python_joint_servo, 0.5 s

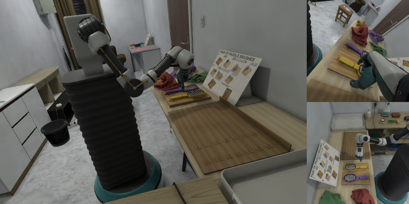R joints 18 16 103 52 -103 -57, 451 -206 132, 1 0 -100, 28 96 0, 39, tips 15 9 125, 15 84 126, 6 43 74, -10 40 66, -21 39 60. Torso joints 413. Base. Camera -29 -1102 525, 27 86 -42, 92 -36 -14
arm.servo_j([0.315, 0.272, 1.799, 0.914, -1.791, -0.991])
arm.gripper.move(0.039)
arm.move_thumb(0.015, 0.009, 0.125)
arm.move_index(0.015, 0.084, 0.126)
arm.move_middle(0.006, 0.043, 0.074)
arm.move_ring(-0.010, 0.040, 0.066)
arm.move_little(-0.021, 0.039, 0.060)
torso.move(0.413)
base.move(0.000, 0.000, 0.000)

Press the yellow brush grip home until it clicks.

arm.servo_j([0.349, 0.605, 1.590, 1.166, -1.585, -0.974])
